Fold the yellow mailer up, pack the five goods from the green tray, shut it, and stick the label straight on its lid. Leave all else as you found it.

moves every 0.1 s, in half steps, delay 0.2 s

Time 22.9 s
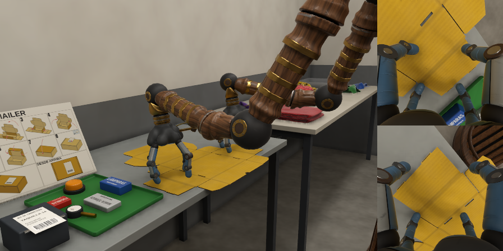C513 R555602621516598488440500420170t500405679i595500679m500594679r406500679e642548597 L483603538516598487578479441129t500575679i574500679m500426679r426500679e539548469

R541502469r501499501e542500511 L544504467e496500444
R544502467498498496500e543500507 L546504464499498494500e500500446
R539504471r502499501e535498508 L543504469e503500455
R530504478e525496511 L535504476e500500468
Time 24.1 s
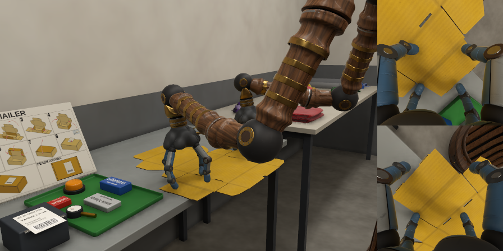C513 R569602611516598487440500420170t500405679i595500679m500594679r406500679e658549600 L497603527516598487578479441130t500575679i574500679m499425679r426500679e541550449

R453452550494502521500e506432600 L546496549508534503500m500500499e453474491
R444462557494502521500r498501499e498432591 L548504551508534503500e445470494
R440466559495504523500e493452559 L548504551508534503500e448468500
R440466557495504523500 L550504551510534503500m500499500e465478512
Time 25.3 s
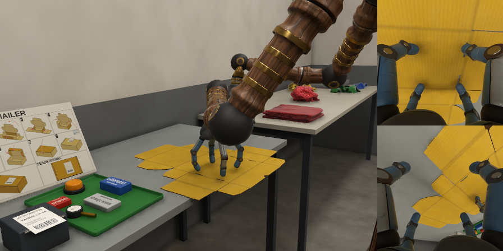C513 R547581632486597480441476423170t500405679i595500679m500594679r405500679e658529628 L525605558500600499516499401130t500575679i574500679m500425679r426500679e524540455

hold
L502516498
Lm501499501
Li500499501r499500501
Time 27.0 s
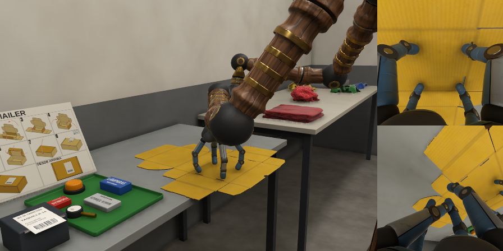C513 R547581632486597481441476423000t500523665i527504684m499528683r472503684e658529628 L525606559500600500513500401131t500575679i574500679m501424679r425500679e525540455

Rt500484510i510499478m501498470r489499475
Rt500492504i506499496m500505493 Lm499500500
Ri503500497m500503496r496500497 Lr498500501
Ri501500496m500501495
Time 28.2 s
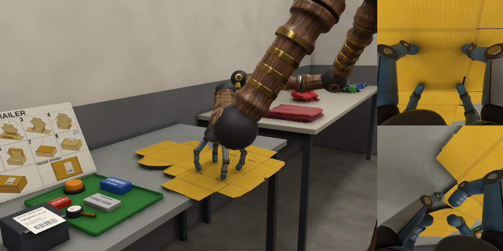C513 R545602639481594473442467425015t500500678i534500632m500534632r466500632e657533624 L526605558491599507512508401130t500575679i574500678m500425679r424500679e526541450

R488504485e496500500 L502510496510498515500r501500500
R474500463e486500498 L500512498i504498502
R464500450e477504493 Lr501500500
R460500448e475506491 Li504499502
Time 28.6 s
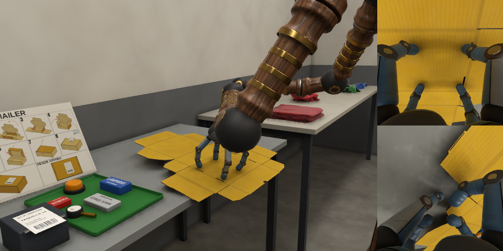C513 R543607636479594472443466425015t500500679i534500632m500534632r466500632e656535622 L526604558484598513511515402130t500574679i574499678m500425679r424500679e527542446

R471496459e481504492 L498516500498498502500r502500500
R488486479 L496518502494498497500i505499501
R493476489 L494520503491498491500t500500499
R490468487t500501500 L494522503489498491500
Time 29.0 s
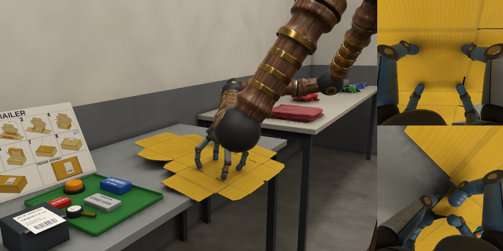C513 R536606627480594473443466425015t500499679i534500632m500534632r466500632e651535620 L526605558487599511511513401130t500575679i574500679m500425679r424500679e527542446

R488466483 L496522502489498491500
R485468478 L496520502489498491500i505499501
R483474472t500502499 L498518500491500495500t500500501
R478478470 Lr502500501
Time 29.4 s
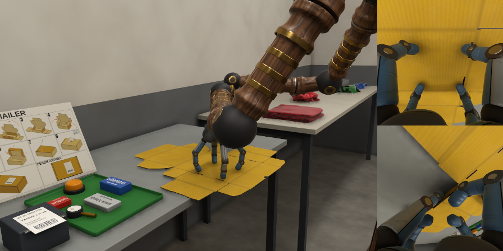C513 R534599624479594473443466426016t500498680i534500632m500534632r466500632e650535621 L525606559499600502513503401130t500575678i574500679m500425679r425500678e526541452

R476484471t500503498 L504516498i504498501r501499501
R476490467
R476498467t500503498 Li503498501m500501500r500499501
R474504467e480498498
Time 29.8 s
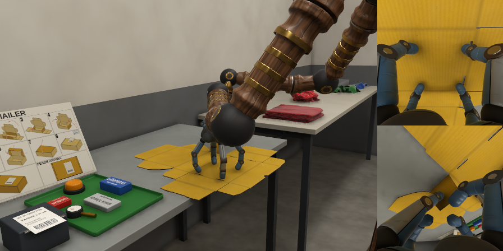C513 R529595617480594473443466425015t500499679i534500632m500534632r466500632e646534621 L525606559500600500512500401130t500575679i576500679m500425679r426501678e525541455

R476510467
R478516468
R480522470 Lr499498501
R481528474t500501500 Li502498501
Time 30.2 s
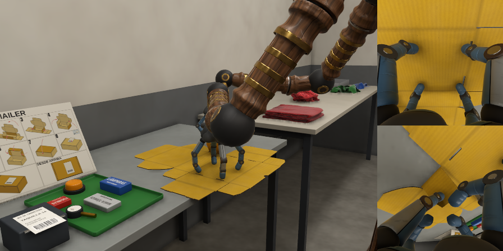C513 R523596610480594473443466425014t500501678i534500632m500534632r466500632e641534620 L525606559500600500512500401130t500575679i576500679m500425679r426501678e525541455

R485532478
R488536483t500500501
R495504493 Lm500502500
R507452507 Lr499498502
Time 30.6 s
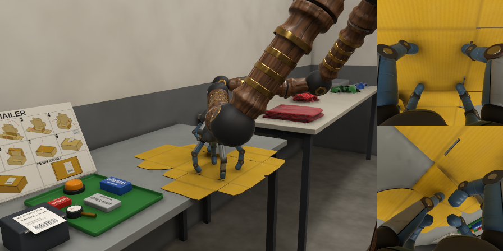C513 R519603605480594473443466425013t500502678i534500632m500534632r466500632e637535617 L525606559500600500512500401130t500575679i576500679m500425679r426500679e525541455

R516422520t500499500e515482526
R521420524t500497501e516478530 Lm500501500r498498502
R524424531t500499500e518480530 Li501498501m500499500r498498501
R529428539e520480530
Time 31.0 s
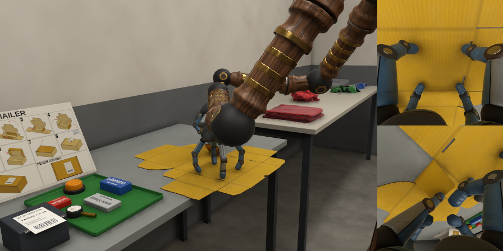C513 R521592607479594473443466425014t500501679i534500632m500534632r466500632e639534619 L525606559500600500513500401129t500575679i575500679m500426679r426500679e525541455

R524448531 Li501498500
R512478515 Lr497498500
hold
hold
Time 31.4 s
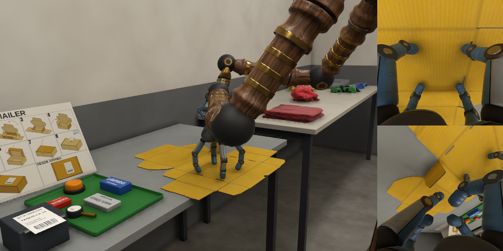C513 R526579614479594473443466425014t500500679i534500632m500534632r466500632e643530625 L525606559500600500513500401129t500575679i575500679m500426679r426500679e525541455

hold
Li501498501
hold
R512500497500504500500 L498512502
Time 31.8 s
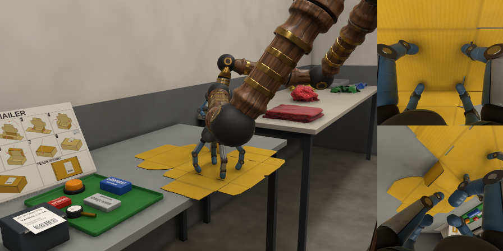C513 R526579614479594473443466425014t500500679i534500632m500534632r466500632e643530625 L525606559500600500513500401129t500575679i575500678m500425679r426500679e525541455

R549500486500520500500 L485498514i501498502
R584502474500534498500 L471482528i500498502
R589498471500536498500 L467478532r499500500
R580498475502532498500e571544439 L469492528i498501499r501501499
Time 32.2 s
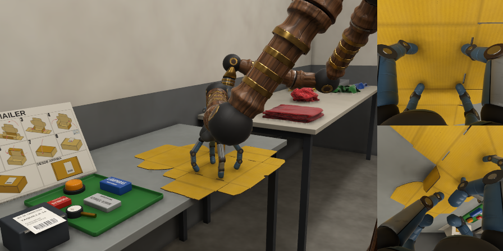C513 R533579612477594475435466432014t500500679i534500632m500534632r466500632e648533623 L523606561500600500512500401129t500575679i577498680m500425679r424499679e524540456

R572502476502530496500 L469506526
R568504476499528494500e556530443 L471510526i499501499r501501500e483484524
R565506468500528496500e562512465 L484514514
R564508460500530496500e574494493 L496518502
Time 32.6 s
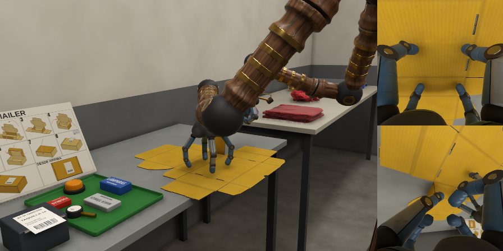C513 R550579607472594482420467450014t500500679i534500632m500534632r466500632e666545607 L515604568500600499513499401129t500575679i574499679m500425679r425499679e520537464

R565510454500530496500e576480515 L502518498
R565518438499534494500e576468529 L502516496
R565526418499540494500e570472516
R565530404497546494500e560492479 Lr501501500
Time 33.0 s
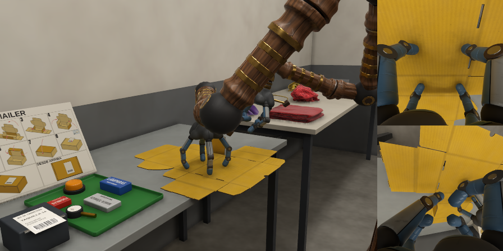C513 R564580598470595490410468471014t500500679i534500632m500534632r466500632e682545603 L514606569500600500513500401129t500575679i575500678m500426679r425500679e519536465

R566530396498548496500e551506456 Li500500501
R561528400500546496500e539508457
R554526411500540496500e523506471
R547526420499536494500e504494514 Li500501501
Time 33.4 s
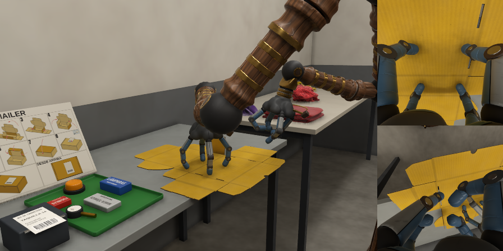C513 R578587577470595500405470505014t500500679i534500632m500534632r466500632e697542600 L514606569500600500513500401129t500575679i575500678m500426679r425500678e519536465

R533530438498530496500e472480558 Lr501501501
R517536456498524496500e450476576
R510538465500522496500e434476574
R508536465500520498500e427478567 Lm500499501
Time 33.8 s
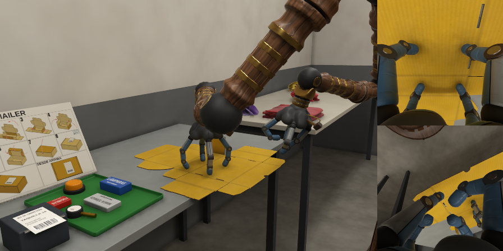C513 R587593562473596508409472530014t500500679i534500632m500534632r466500632e698540603 L514606569500600500513500401129t500575679i575500678m500426679r425500678e519536465

R500552464498526498500e422492543 Li500501502
R484584466498538498500e424518501
R471584479500538498500e444532470 Lr501501501
R464544504 Lm499498500
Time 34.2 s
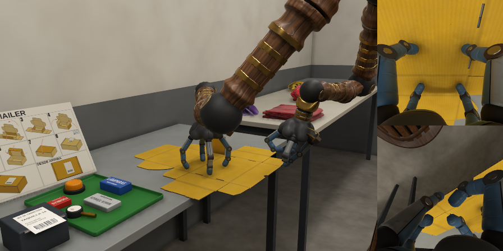C513 R588604554477596513417473548014t500500679i534500632m500534632r466500632e682537616 L514606569500600501513501401129t500575679i575500679m500426679r425500679e519536465

R461510525498504500500
R460500533 Lm499498500r501501501
R467490526
R481472512
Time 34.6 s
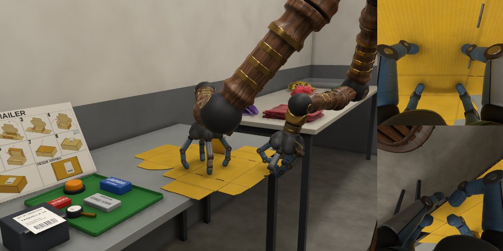C513 R579613556480597516424474559014t500500679i534500632m500534632r466500632e674542611 L514606569500600500513500401130t500575679i575500679m500425679r425500679e519536465

R491458507
R491450509
R485448512t500506497 Li500500501
R480452514t500507496 Li500501500m500499499
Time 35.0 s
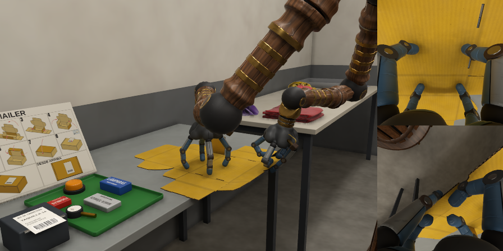C513 R576607559479597515424474559019t500495681i534500632m500534632r466500632e672542612 L514606569500600500513500401130t500575679i575500679m499425679r425500679e519536465

R474456519t500507496
R469462524t500507496e484508488 Lm501501500
R465470526t500508496 Li500500501
R461478529502500500500t500509495
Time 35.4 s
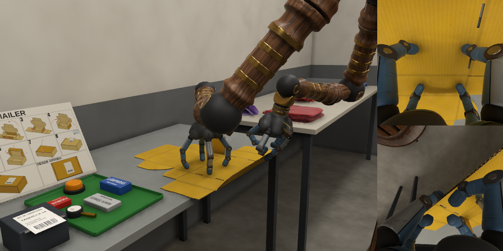C513 R570597563479597515423474559018t500496680i534500632m500534632r466500632e670542612 L514606569500600500513500401131t500575679i575500678m500424679r425500679e519536465

R459486531 Lm500501500
R458496533t500510494
R458506533
R459516531 Li500502501
